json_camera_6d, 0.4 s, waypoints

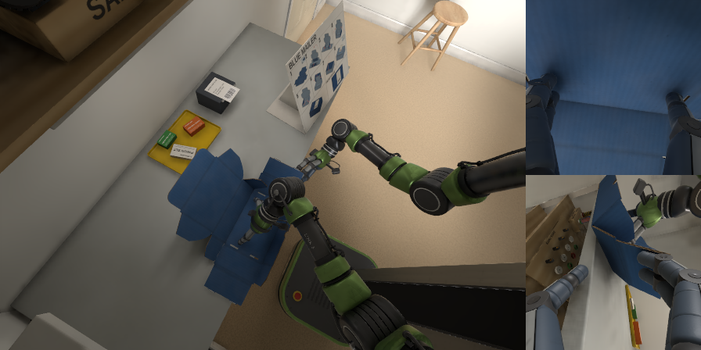R 129 12 859, -75 61 -25, -7 -46 -89, 60, tips 0 -40 146, 12 37 146, -12 39 147. L -42 153 800, -35 23 91, -38 85 -36, 126, tips 0 75 146, 12 -74 147, -12 -74 147. Base. Camera 1617, 9 -38 -92
{"right": {"position": [0.129, 0.012, 0.859], "rotation": [0.657, 0.648, -0.385, -0.070, -0.456, -0.887], "gripper": 0.060, "thumb": [0.000, -0.040, 0.146], "index": [0.012, 0.037, 0.146], "middle": [-0.012, 0.039, 0.147]}, "left": {"position": [-0.042, 0.153, 0.800], "rotation": [0.856, 0.472, 0.210, -0.380, 0.851, -0.362], "gripper": 0.126, "thumb": [0.000, 0.075, 0.146], "index": [0.012, -0.074, 0.147], "middle": [-0.012, -0.074, 0.147]}, "base": [0.000, 0.000, 0.000]}

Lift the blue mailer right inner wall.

{"right": {"position": [0.103, 0.042, 0.800], "rotation": [0.686, 0.691, -0.229, 0.017, -0.330, -0.944], "gripper": 0.061, "thumb": [0.000, -0.040, 0.145], "index": [0.012, 0.039, 0.147], "middle": [-0.012, 0.039, 0.147]}, "left": {"position": [-0.041, 0.159, 0.811], "rotation": [0.854, 0.479, 0.204, -0.385, 0.845, -0.370], "gripper": 0.117, "thumb": [0.000, 0.066, 0.149], "index": [0.012, -0.062, 0.151], "middle": [-0.012, -0.074, 0.147]}, "base": [0.000, 0.000, -0.001]}
